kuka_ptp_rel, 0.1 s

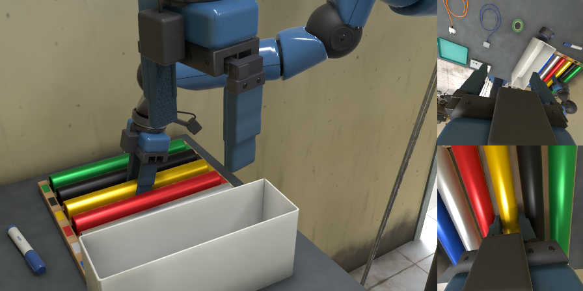R joints 37 8 76 6 -71 -26, 451 -467 31, 24 -5 -97, -22 -98 0, 37. L joints -27 56 59 0 -115 27, 634 -72 375, 0 0 -100, 0 -100 0, 94. Torso joints 830. Camera 894 233 595, -59 -63 -50, -73 68 0

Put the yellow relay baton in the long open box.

R: PTP_REL {A1 0.00, A2 -0.19, A3 1.26, A4 -0.04, A5 -1.05, A6 0.12}
R: GRIP(26.1)
L: PTP_REL {A1 0.01, A2 -0.03, A3 0.05, A4 0.00, A5 -0.02, A6 -0.01}
